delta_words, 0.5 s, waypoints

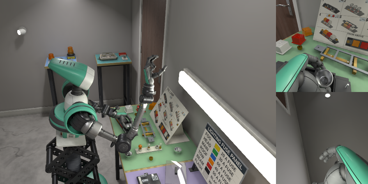R 132 479 1272, 68 -73 2, -62 -57 54, 61, tips 15 9 124, 24 84 126, 6 85 125, -10 40 66, -21 39 60. L -53 1074 1505, 50 80 -32, -54 0 -84, 43, tips 15 -17 124, 24 -75 125, 6 -75 125, -10 -43 56, -22 -42 51. Base. Camera 1124, 1 46 89, 100 -2 0

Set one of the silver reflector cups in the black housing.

R right 1 down 1 away 1 tipaway 0 open 1t501500500i500500500m500501500r500500500l500501500 L down 17 tipaway 0 close 15t500487498i499507499m500505499r500501501l501501500 B500500500
